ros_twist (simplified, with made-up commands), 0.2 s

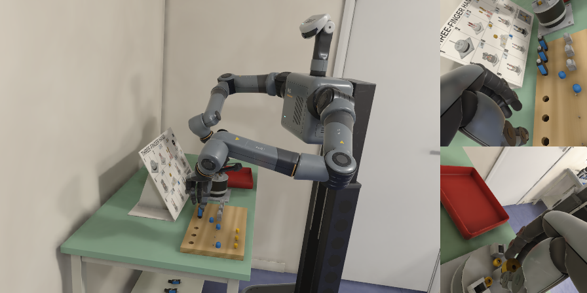R 392 -153 146, -1 1 -100, -98 -22 0, 17, tips 17 30 123, 25 62 124, 6 64 125, -14 43 56. L 526 278 172, 0 0 -100, -26 97 0, 24, tips 17 -27 124, 25 -67 125, 6 -67 125, -13 -40 67. Base. Camera 692 1313 679, -20 -94 -29, -98 18 8

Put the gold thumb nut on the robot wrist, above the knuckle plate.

right_twist: {linear: {x: 0.000, y: 0.000, z: -0.011}, angular: {x: 0.00, y: 0.00, z: 0.00}}
right_gripper: {position: 0.001}
right_thumb: {thumb_x: 0.000, thumb_y: 0.000, thumb_z: 0.000}
right_index: {index_x: 0.000, index_y: 0.000, index_z: 0.000}
right_middle: {middle_x: 0.000, middle_y: 0.000, middle_z: 0.000}
right_ring: {ring_x: 0.000, ring_y: 0.000, ring_z: 0.000}
left_twist: {linear: {x: 0.000, y: 0.000, z: 0.000}, angular: {x: 0.00, y: 0.00, z: 0.00}}
left_gripper: {position: 0.024}
left_thumb: {thumb_x: 0.000, thumb_y: 0.000, thumb_z: 0.000}
left_index: {index_x: 0.000, index_y: 0.000, index_z: 0.000}
left_middle: {middle_x: 0.000, middle_y: 0.000, middle_z: 0.000}
left_ring: {ring_x: 0.000, ring_y: 0.000, ring_z: 0.000}
cmd_vel: {linear: {x: 0.000, y: 0.000}, angular: {z: 0.00}}
